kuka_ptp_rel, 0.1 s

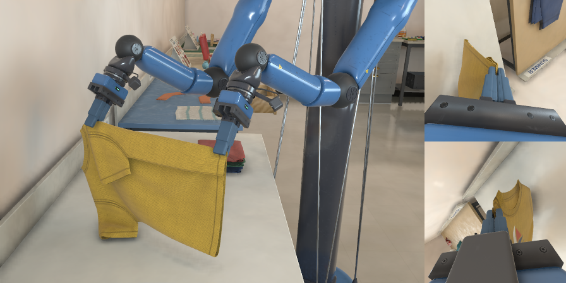R joints 22 26 93 6 -84 72, 660 -431 285, 57 -13 -81, -82 2 -58, 5. L joints -29 32 83 -15 -83 -65, 670 -45 285, 57 -2 -82, 82 -2 57, 4. Torso joints 790. Base. Camera 1481 371 605, -83 -45 -31, -48 88 2

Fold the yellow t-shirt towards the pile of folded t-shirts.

R: PTP_REL {A1 0.49, A2 -1.96, A3 1.20, A4 0.29, A5 0.70, A6 -0.53}
R: GRIP(0.0)
L: PTP_REL {A1 -0.56, A2 -1.97, A3 1.30, A4 -0.31, A5 0.50, A6 0.68}
L: GRIP(2.2)
